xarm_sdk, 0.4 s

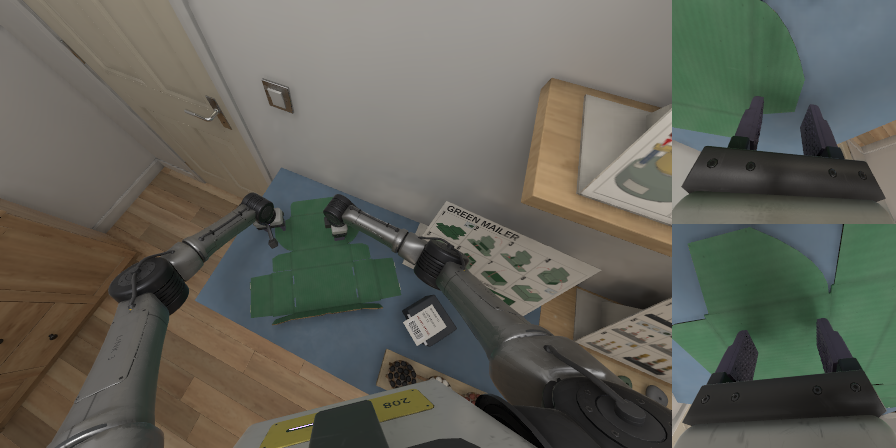R 506 -78 39, 0 0 -100, -100 6 0, 70. L 555 152 54, -1 -8 -100, 6 99 -8, 46. Base. Head -12 69. Camera 215 -11 853, 35 -7 -93, -20 -98 0
right.set_servo_cartesian([505.7, -77.6, 38.8, -179.9, 0.0, -93.3])
right.set_gripper_position(635)
left.set_servo_cartesian([555.1, 152.3, 53.7, -175.3, 0.0, 176.4])
left.set_gripper_position(414)
base.move(0.0, 0.0, 0.0)
head.move(-11.5, 68.8)

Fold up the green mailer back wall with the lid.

right.set_servo_cartesian([505.6, -77.6, 27.7, -179.9, 0.0, -93.3])
left.set_servo_cartesian([555.6, 152.6, 45.7, -175.3, 0.0, 176.4])
base.move(-0.1, -0.1, 0.0)
